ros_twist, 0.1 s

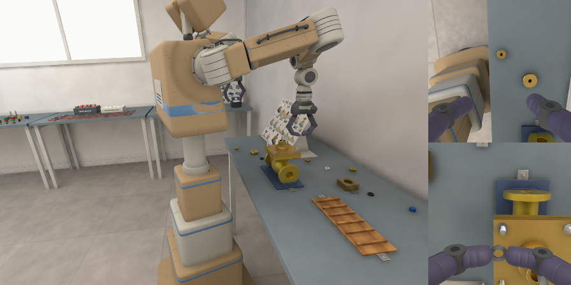R 401 -210 211, 0 0 -100, -96 28 0, 10, tips 0 -14 130, 0 12 131. L 327 250 316, 0 0 -100, 97 -23 0, 50, tips 0 33 146, 0 -33 147. Base. Camera -219 -879 504, 32 89 -34, 93 -36 -5

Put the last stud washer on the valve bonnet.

right_twist: {linear: {x: 0.038, y: 0.171, z: 0.143}, angular: {x: 0.00, y: 0.00, z: 0.00}}
right_gripper: {position: 0.000}
right_thumb: {thumb_x: 0.000, thumb_y: 0.000, thumb_z: 0.000}
right_index: {index_x: 0.000, index_y: 0.000, index_z: 0.000}
left_twist: {linear: {x: 0.000, y: 0.000, z: 0.000}, angular: {x: 0.00, y: 0.00, z: 0.00}}
left_gripper: {position: 0.050}
left_thumb: {thumb_x: 0.000, thumb_y: 0.000, thumb_z: 0.000}
left_index: {index_x: 0.000, index_y: 0.000, index_z: 0.000}
cmd_vel: {linear: {x: 0.000, y: 0.000}, angular: {z: 0.00}}
